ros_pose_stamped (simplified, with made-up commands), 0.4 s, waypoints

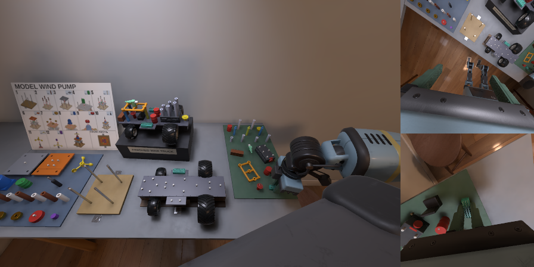R 310 -373 21, 0 0 -100, -83 55 0, 15. L 367 225 464, 0 0 -100, 0 -100 0, 110. Base. Head -20 45. Camera 189 -28 536, 67 -24 -71, -34 -94 0
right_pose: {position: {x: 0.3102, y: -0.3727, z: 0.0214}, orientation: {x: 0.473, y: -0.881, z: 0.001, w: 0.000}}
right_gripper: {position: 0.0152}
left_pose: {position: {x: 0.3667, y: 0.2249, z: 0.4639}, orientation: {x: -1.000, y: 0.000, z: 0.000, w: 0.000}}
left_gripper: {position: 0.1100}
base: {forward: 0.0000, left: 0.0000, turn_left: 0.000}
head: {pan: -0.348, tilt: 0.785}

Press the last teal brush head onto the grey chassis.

right_pose: {position: {x: 0.3120, y: -0.3635, z: 0.0406}, orientation: {x: 0.478, y: -0.879, z: 0.001, w: 0.000}}
right_gripper: {position: 0.0002}
base: {forward: 0.0001, left: 0.0000, turn_left: 0.000}
